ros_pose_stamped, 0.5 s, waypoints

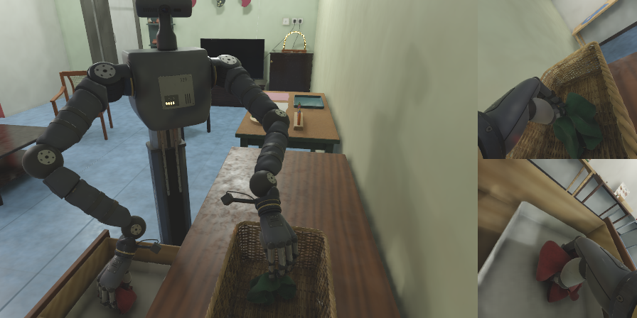R 433 -338 666, 2 -3 -100, 56 -83 4, 17, tips 15 29 124, 21 62 125, 4 61 125, -12 56 122, -28 57 109. L 754 -12 902, 36 -12 -93, -88 29 -38, 0, tips 16 -37 125, 22 -51 126, 4 -50 125, -13 -47 122, -28 -49 109. Base. Camera 1167 -341 1445, -79 45 -43, 49 87 0
right_pose: {position: {x: 0.4329, y: -0.3381, z: 0.6660}, orientation: {x: 0.956, y: 0.294, z: 0.005, w: 0.018}}
right_gripper: {position: 0.0174}
right_thumb: {thumb_x: 0.0148, thumb_y: 0.0289, thumb_z: 0.1244}
right_index: {index_x: 0.0212, index_y: 0.0617, index_z: 0.1253}
right_middle: {middle_x: 0.0039, middle_y: 0.0610, middle_z: 0.1248}
right_ring: {ring_x: -0.0122, ring_y: 0.0557, ring_z: 0.1221}
right_little: {little_x: -0.0280, little_y: 0.0572, little_z: 0.1093}
left_pose: {position: {x: 0.7538, y: -0.0120, z: 0.9016}, orientation: {x: -0.573, y: 0.796, z: -0.156, w: 0.113}}
left_gripper: {position: 0.0000}
left_thumb: {thumb_x: 0.0156, thumb_y: -0.0369, thumb_z: 0.1247}
left_index: {index_x: 0.0218, index_y: -0.0509, index_z: 0.1259}
left_middle: {middle_x: 0.0036, middle_y: -0.0496, middle_z: 0.1251}
left_ring: {ring_x: -0.0126, ring_y: -0.0468, ring_z: 0.1216}
left_little: {little_x: -0.0278, little_y: -0.0491, little_z: 0.1091}
base: {forward: 0.0000, left: 0.0000, turn_left: 0.000}

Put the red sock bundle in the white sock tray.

right_pose: {position: {x: 0.4329, y: -0.3381, z: 0.6720}, orientation: {x: 0.955, y: 0.295, z: 0.004, w: 0.015}}
right_gripper: {position: 0.0877}
right_thumb: {thumb_x: 0.0146, thumb_y: -0.0046, thumb_z: 0.1245}
right_index: {index_x: 0.0213, index_y: 0.0980, index_z: 0.1255}
right_middle: {middle_x: 0.0038, middle_y: 0.0979, middle_z: 0.1253}
right_ring: {ring_x: -0.0123, ring_y: 0.0970, ring_z: 0.1220}
right_little: {little_x: -0.0282, little_y: 0.0964, little_z: 0.1063}
left_pose: {position: {x: 0.7538, y: -0.0120, z: 0.9116}, orientation: {x: -0.573, y: 0.796, z: -0.156, w: 0.113}}
left_gripper: {position: 0.0406}
left_thumb: {thumb_x: 0.0153, thumb_y: -0.0183, thumb_z: 0.1240}
left_index: {index_x: 0.0208, index_y: -0.0745, index_z: 0.1251}
left_middle: {middle_x: 0.0040, middle_y: -0.0736, middle_z: 0.1255}
left_ring: {ring_x: -0.0125, ring_y: -0.0749, ring_z: 0.1217}
left_little: {little_x: -0.0279, little_y: -0.0772, little_z: 0.1092}
